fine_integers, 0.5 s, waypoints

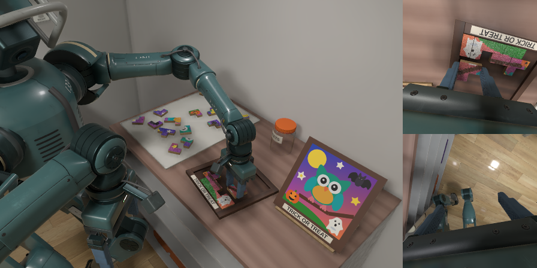R 354 -219 251, 0 0 -100, 0 -100 0, 110. L 538 127 50, -1 -1 -100, -65 76 0, 44. Base. Camera 566 -532 756, -15 78 -61, 98 20 1
35397,-21915,25053,-31406,5,-7,11000,53779,12706,4959,10892,-29396,46,4365,0,0,0

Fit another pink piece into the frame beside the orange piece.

35399,-21929,25059,-31403,10,-10,11000,54015,12550,4159,10885,-29454,96,4072,9,-1,-2
